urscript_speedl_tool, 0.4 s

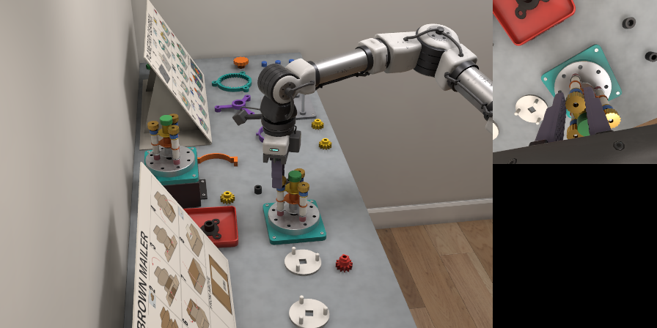R 47 814 1175, 0 100 0, 19 0 98, 24. Base. Camera 1740, -1 55 83, 100 3 0

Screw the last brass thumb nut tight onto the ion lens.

speedl(in_tool([0.000, 0.007, 0.000, 0.00, 0.00, 1.08]), a=5)
rq_move(165)
set_base([0.000, 0.000, 0.000])
